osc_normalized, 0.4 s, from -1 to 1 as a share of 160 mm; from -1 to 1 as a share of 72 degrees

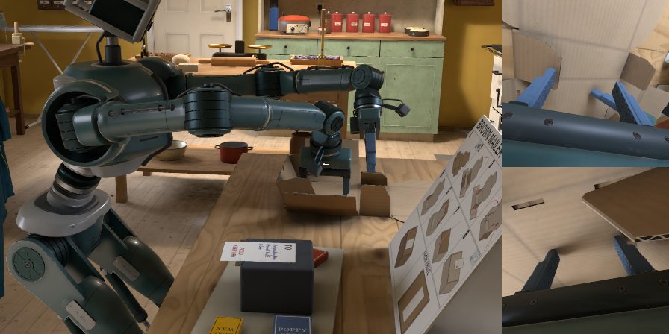R 533 -24 17, -1 35 -94, -100 -4 0, 80. L 632 55 77, 10 -44 -89, 1 -90 44, 83. Base. Camera 645 -1493 500, -18 94 -27, 98 19 1

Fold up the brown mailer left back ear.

[0.000, 0.000, 0.000, 0.000, 0.000, 0.000, -0.46, -0.013, 0.152, 0.119, 0.124, -0.101, -0.310, -0.71, 0.000, 0.000, 0.000]
